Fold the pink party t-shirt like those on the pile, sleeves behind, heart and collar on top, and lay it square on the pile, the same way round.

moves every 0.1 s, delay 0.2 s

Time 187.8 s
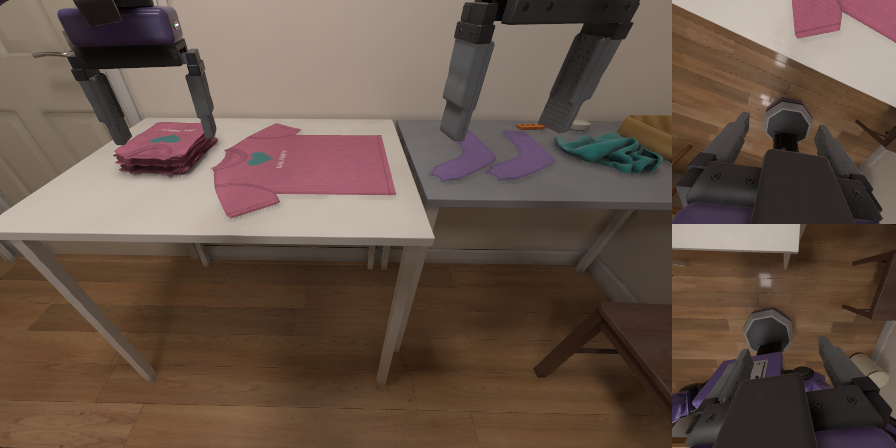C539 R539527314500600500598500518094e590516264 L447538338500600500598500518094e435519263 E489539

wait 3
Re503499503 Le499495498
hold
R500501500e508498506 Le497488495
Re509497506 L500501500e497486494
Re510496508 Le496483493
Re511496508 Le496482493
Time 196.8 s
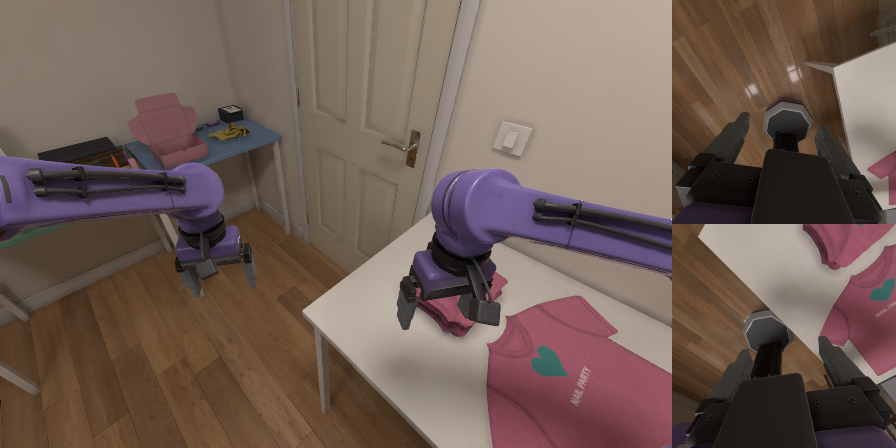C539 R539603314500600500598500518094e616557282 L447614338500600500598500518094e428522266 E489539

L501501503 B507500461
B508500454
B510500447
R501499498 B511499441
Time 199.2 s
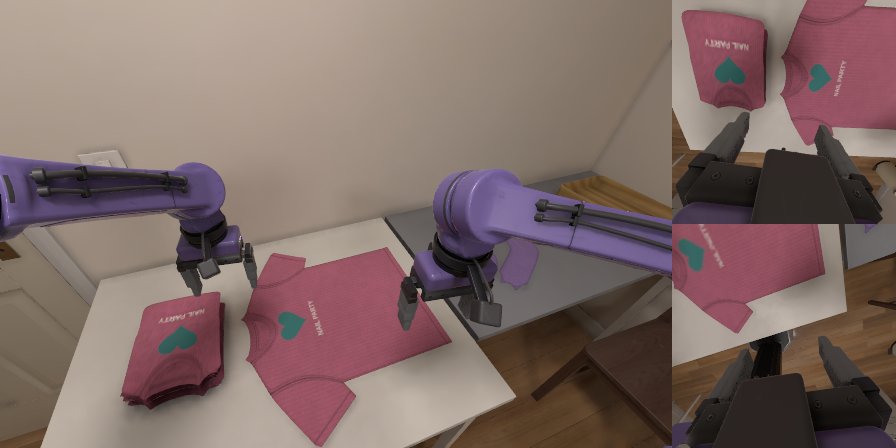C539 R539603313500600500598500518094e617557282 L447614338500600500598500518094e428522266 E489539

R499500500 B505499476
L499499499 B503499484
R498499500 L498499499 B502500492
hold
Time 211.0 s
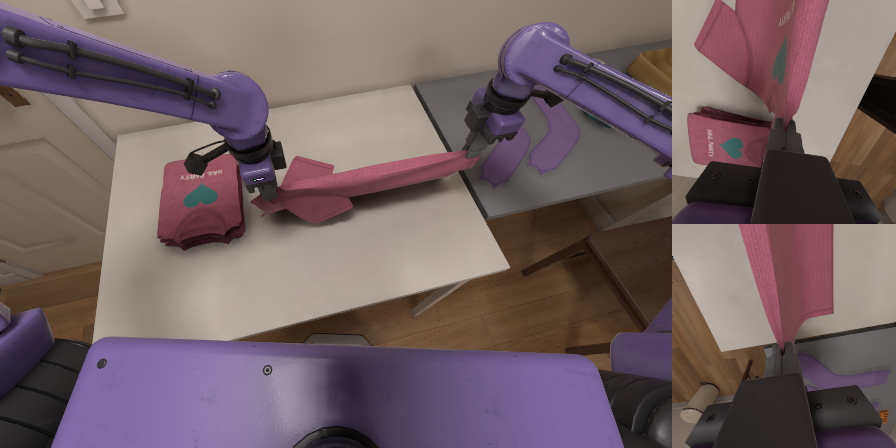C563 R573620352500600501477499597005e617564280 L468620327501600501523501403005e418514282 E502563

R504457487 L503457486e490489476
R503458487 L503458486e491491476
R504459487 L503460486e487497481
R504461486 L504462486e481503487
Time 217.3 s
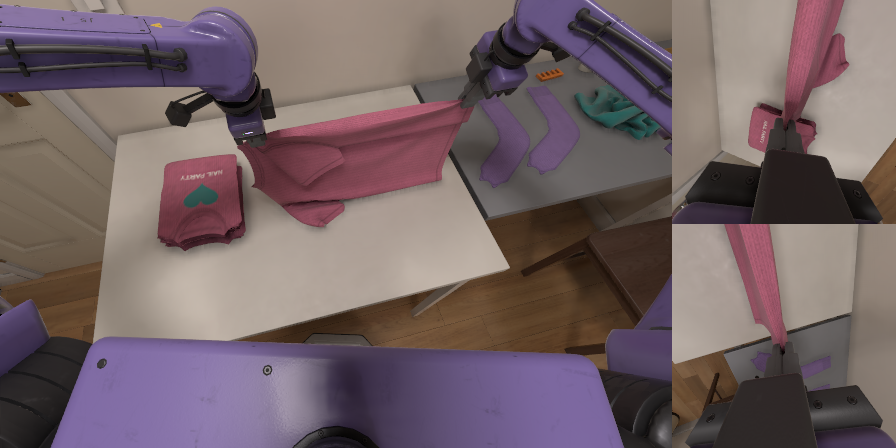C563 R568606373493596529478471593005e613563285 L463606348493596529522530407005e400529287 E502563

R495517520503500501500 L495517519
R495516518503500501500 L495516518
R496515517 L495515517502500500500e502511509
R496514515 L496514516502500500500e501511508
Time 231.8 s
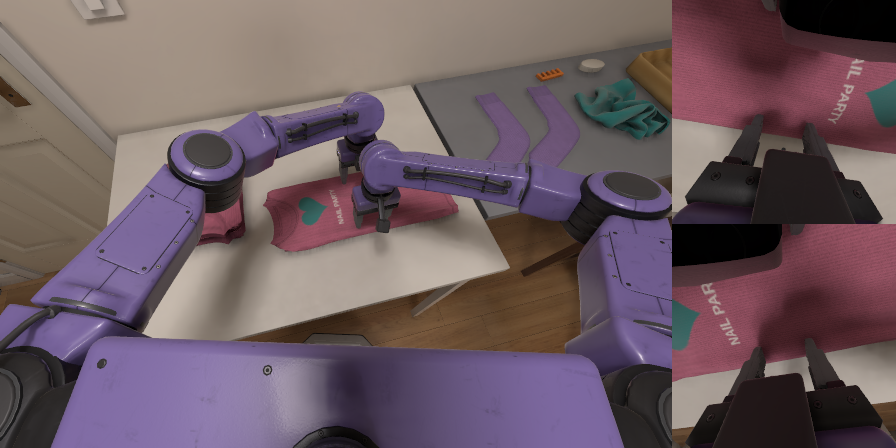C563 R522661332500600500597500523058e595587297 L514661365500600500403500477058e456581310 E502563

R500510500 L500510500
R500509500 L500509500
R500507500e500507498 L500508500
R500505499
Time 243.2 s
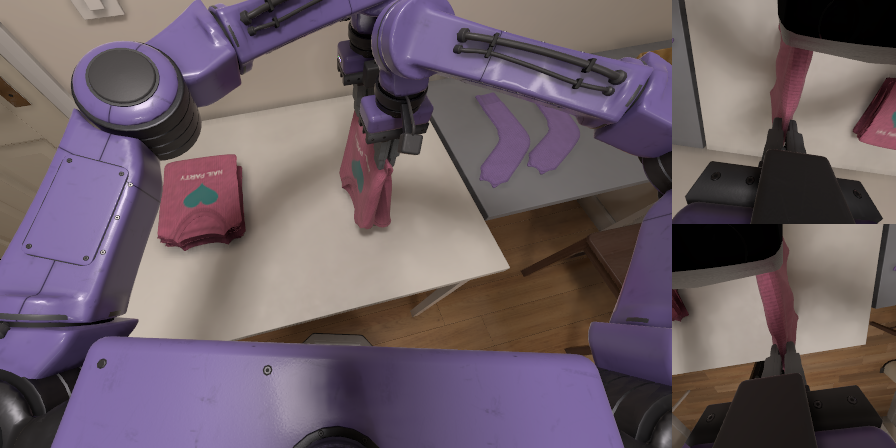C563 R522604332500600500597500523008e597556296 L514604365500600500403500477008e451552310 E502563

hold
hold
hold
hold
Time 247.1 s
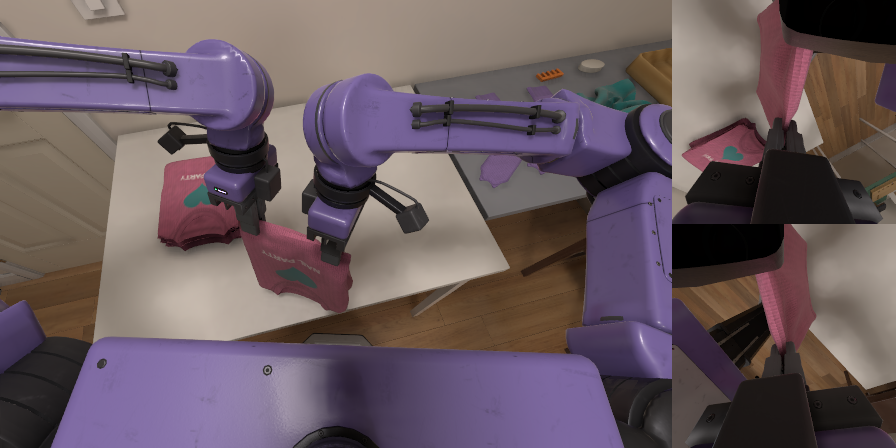C563 R498603286490596475534527590008e586565303 L467604299490596475465474410008e396530284 E502563

R492500489498493501500 L490500481497492501500
R494500492498494501500 L493500485498494501500
R496500494 L495500489498496501500
Re495503501
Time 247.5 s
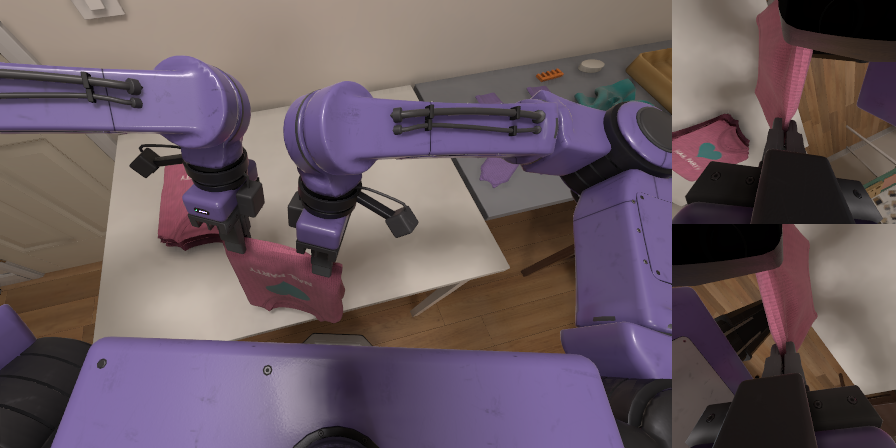C563 R495603282492595471525530592008e582566304 L462603291493596472475471408008e390531279 E502563

R499500498500499500500 L498499497
hold
hold
hold
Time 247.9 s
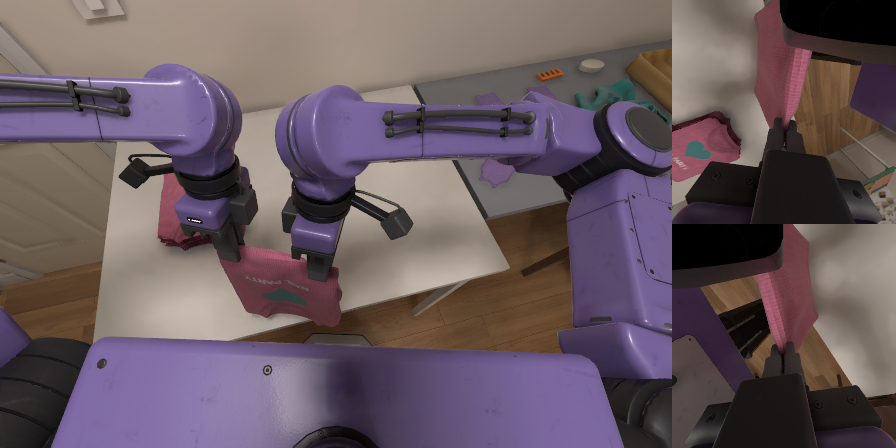C563 R494603281493595470522531593008e580567305 L461603288493595470478469407008e388531277 E502563

L500500500
hold
hold
hold
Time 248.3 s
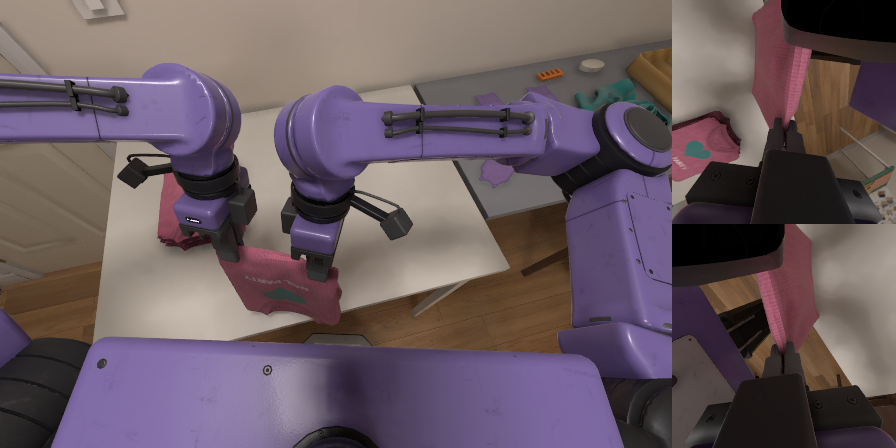C563 R494603281493595470521531593008e580567305 L461603288493595470478469407008e388531277 E502563

B500500505
B501500513
R500499500 B501500524
L499500500500499500500 B502500533
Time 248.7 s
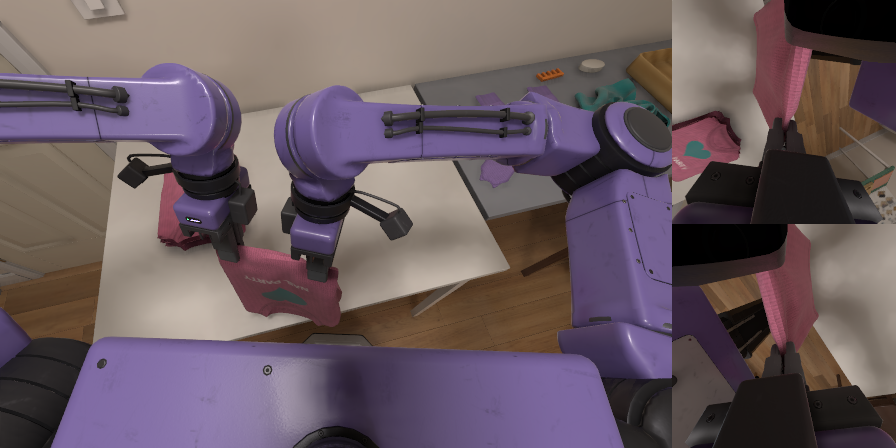C563 R494603281493595470521531593008e580567305 L461603288493595470478469407008e388531277 E502563

B502500541
R499500500500499500500 L499500499 B502500549
B502500557
R499500499 B503500564
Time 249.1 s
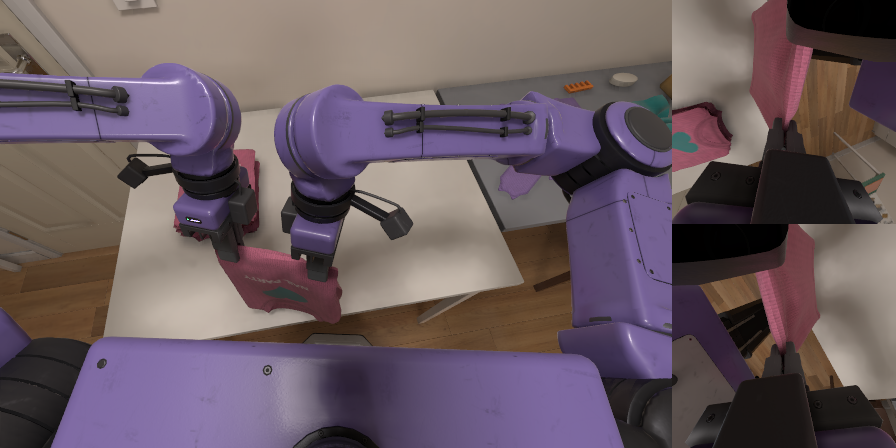C563 R494603281493595470521531593008e580566305 L461603288493595470479469407008e388531277 E502563

B504500569
L499500500 B504500574
B504500578
B504500581
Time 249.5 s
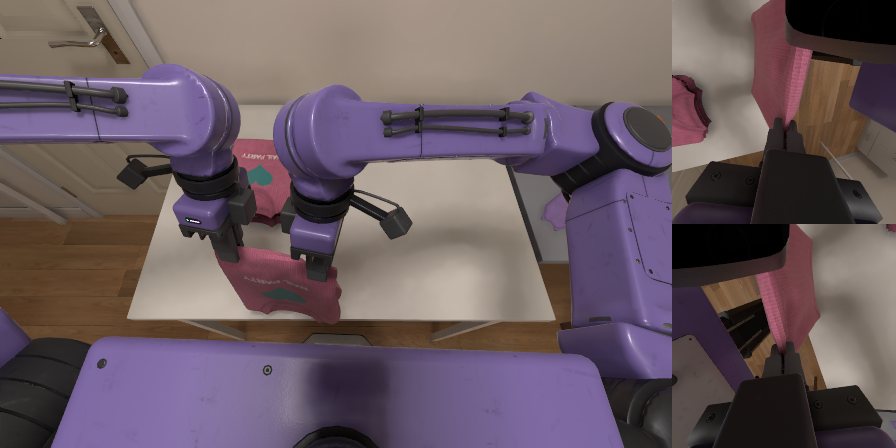C563 R493603281493595470521531593008e579567305 L461603288493595470479469407008e388532277 E502563

B504500583
B504500584
B504500584
B504500583
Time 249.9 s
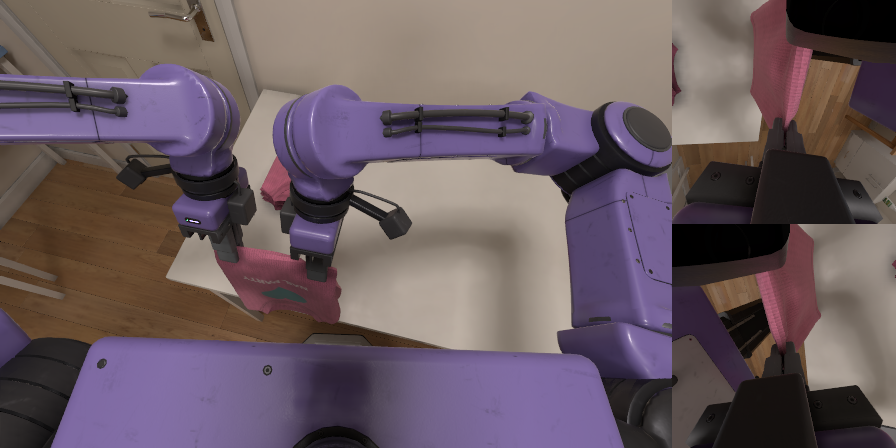C563 R493603281493595470521531593008e579566305 L460603288493595470479469407008e388532276 E502563

B504500581
B503500578
B503500573
B503500568
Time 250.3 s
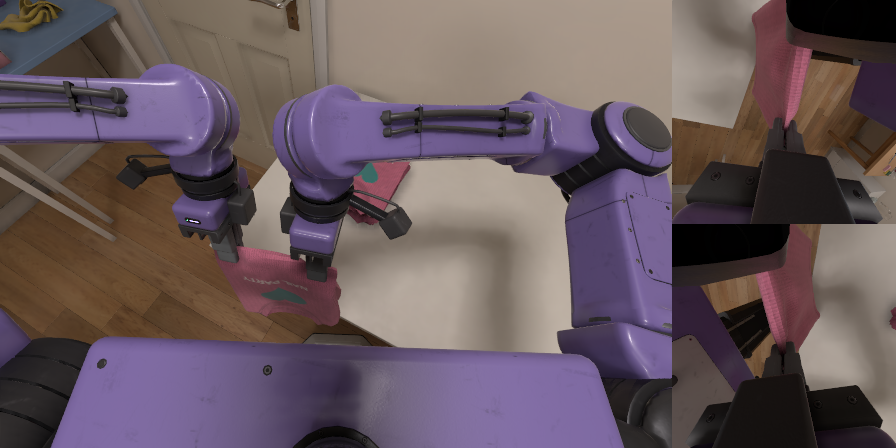C563 R493603281493595470521531593008e579566305 L460603288493595470479469407008e388532276 E502563

B503500562
B503500555
B503500547
B502500539
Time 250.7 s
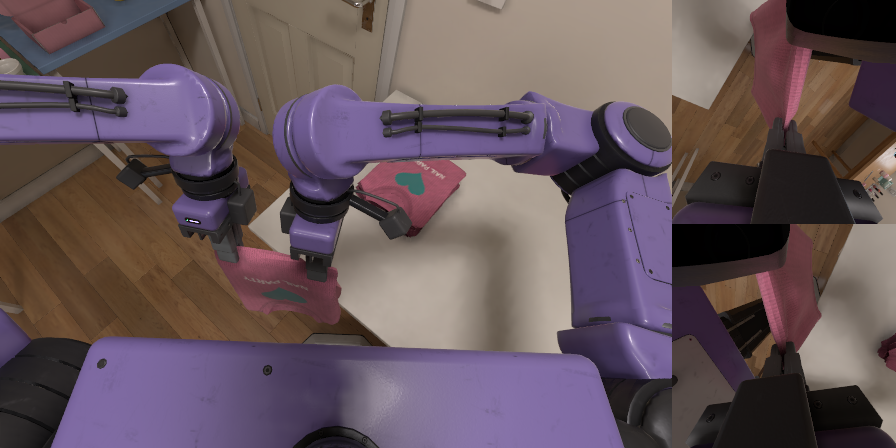C563 R493603281493595470521531593008e579566305 L460603288493595470479469407007e388532276 E502563

B501500530
B501500521
B501500511
R502500500 L502500501 B502500501
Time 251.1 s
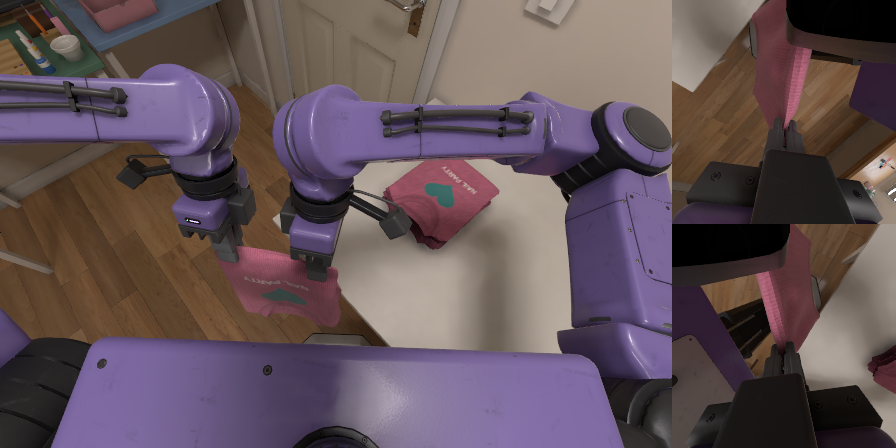C563 R493603281493595470521531593008e580566305 L460603288493595470479469407007e388532276 E502563

B505500489
B510500477
B515500464
B521499452
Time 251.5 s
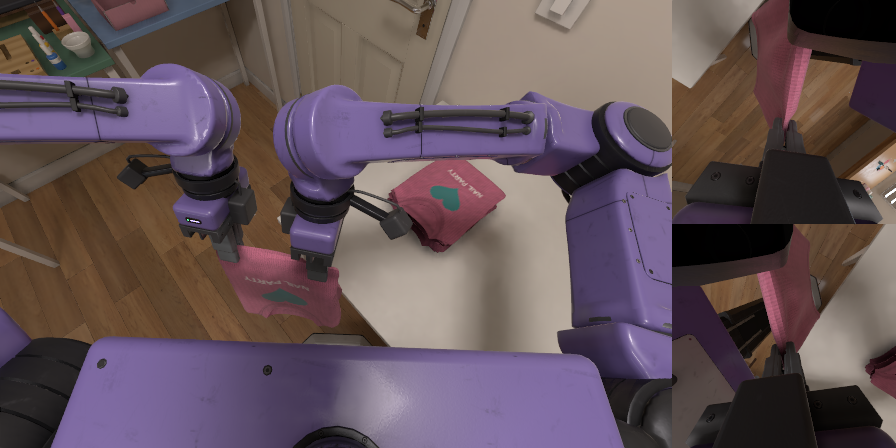C563 R494603281493595470521531593008e580567305 L461603288493595470479469407007e388532277 E502563

R501500502500501500500 L501500502 B525499442
L502500502500501500500 B529498435
B531498429
B533498424
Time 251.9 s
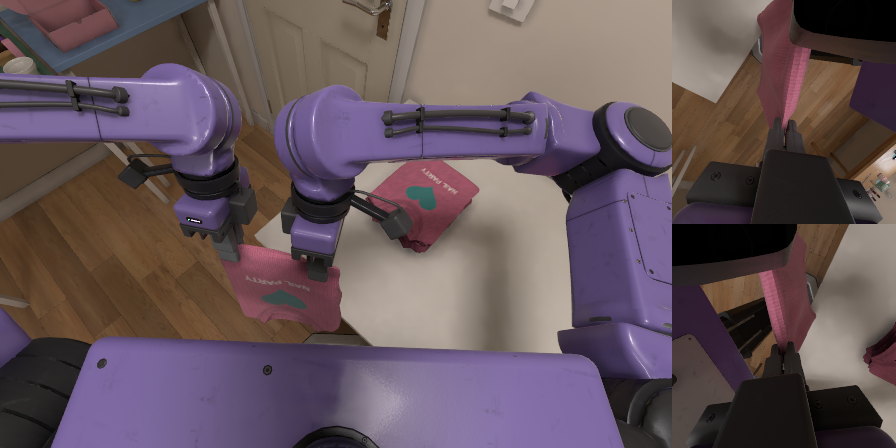C563 R494603281493595470521531593008e580566305 L461603288493595470479469407007e388531277 E502563

R502500500 B534498423
B534498422
B533498424
B531498429
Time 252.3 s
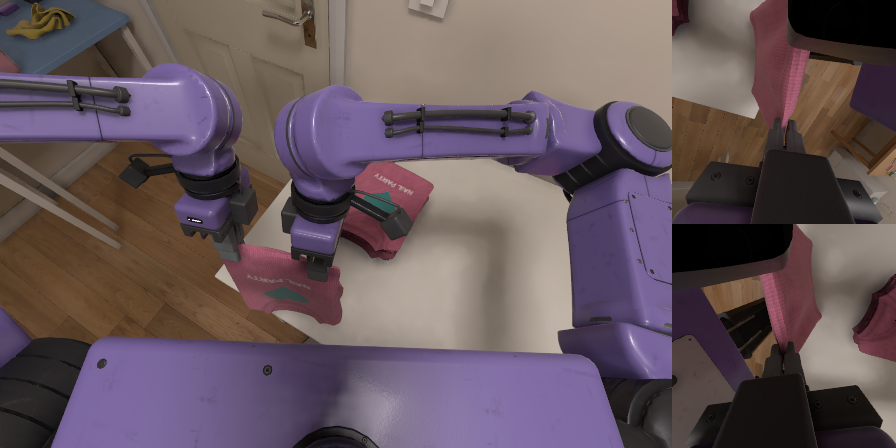C563 R494603281493595470522531593008e580566305 L461603288493595470478469407007e388531277 E502563

B528498436
B524499446
B519499457
L499499498 B514499468
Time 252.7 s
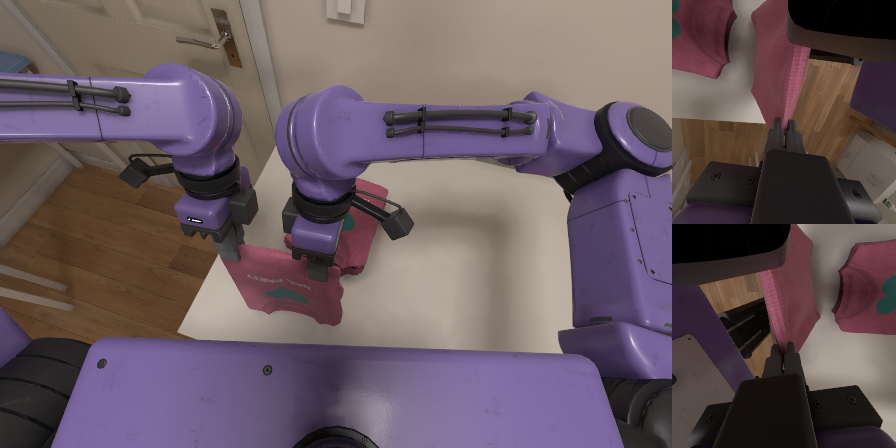C563 R494603280493595470522531593008e580566304 L461603288493595470478469407007e388531276 E502563

R498499498 B508499480
L499499498
hold
hold
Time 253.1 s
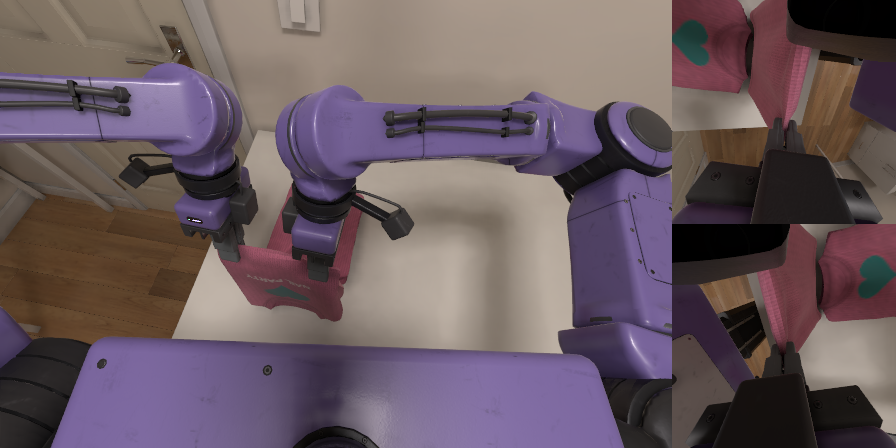C563 R494603280493595470521531593008e580566304 L461603288493595470478469407007e388531276 E502563

L499500499
hold
hold
hold
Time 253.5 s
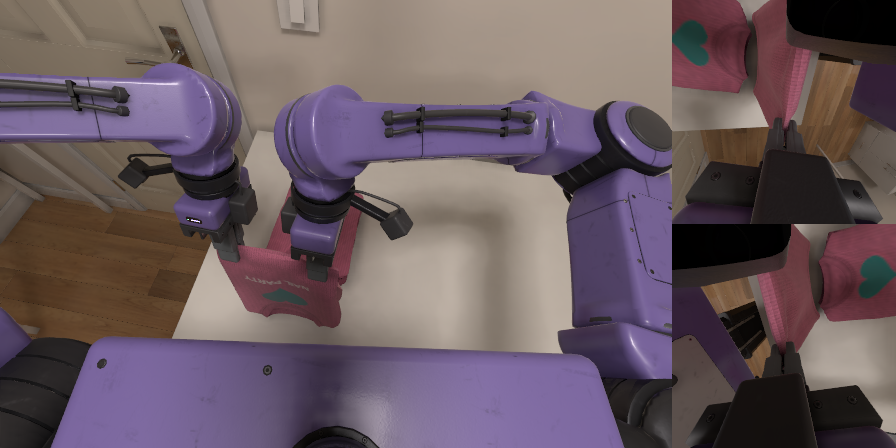C563 R494603281493595470522531593008e580566305 L461603288493595470478469407007e388531277 E502563

hold
B500500500
hold
hold
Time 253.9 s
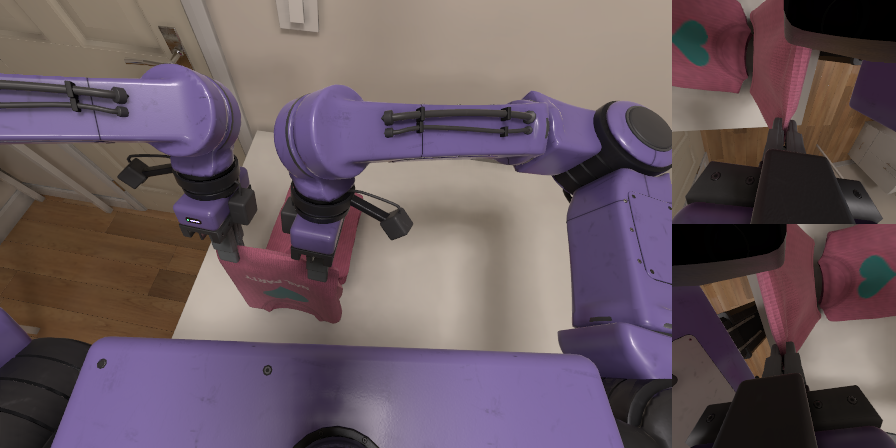C563 R494603281493595470522531593008e580566305 L461603288493595470478469407007e388531277 E502563

hold
hold
hold
hold
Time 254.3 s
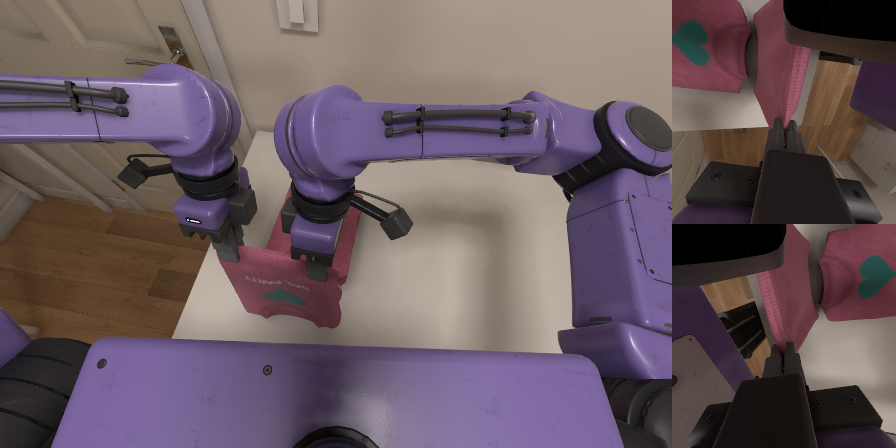C563 R494603281493595470522531593008e580566305 L461603288493595470478469407007e388531276 E502563

hold
hold
hold
hold
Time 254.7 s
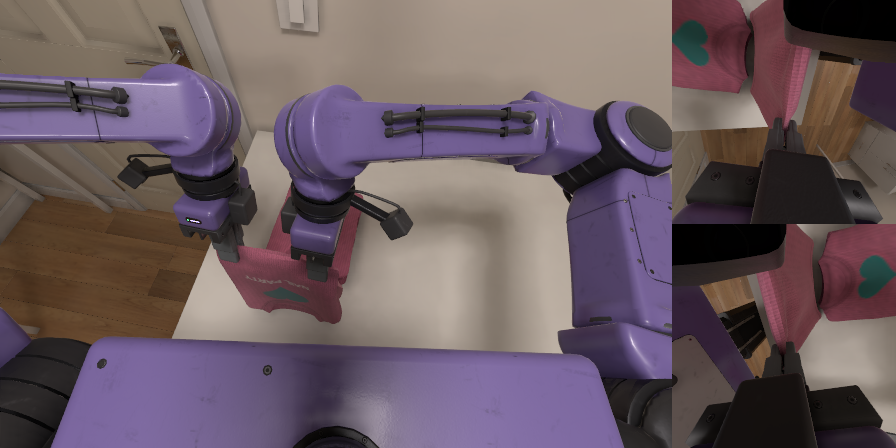C563 R494603281493595470522531593008e580566305 L461603288493595470478469407007e388531277 E502563

hold
hold
hold
hold
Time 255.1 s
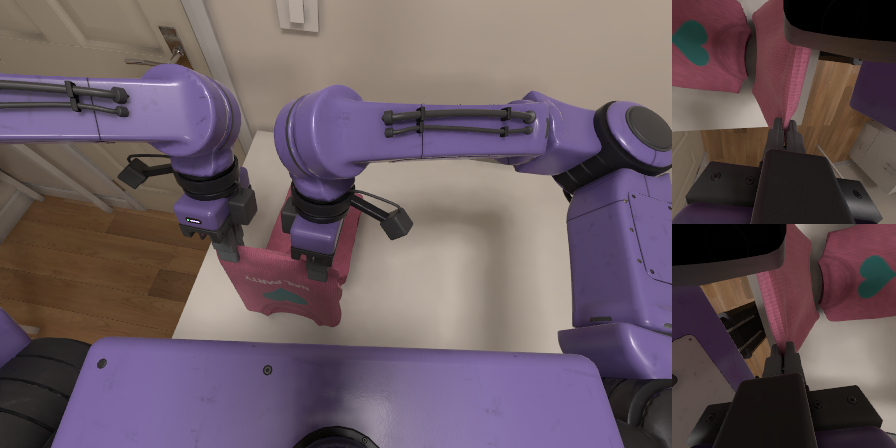C563 R494603281493595470522531593008e580566305 L461603288493595470478469407007e388531277 E502563

hold
R501501502 L501501502
R502502504 L502501504
R503504506 L503503506
R504504508 L504504508499500500500
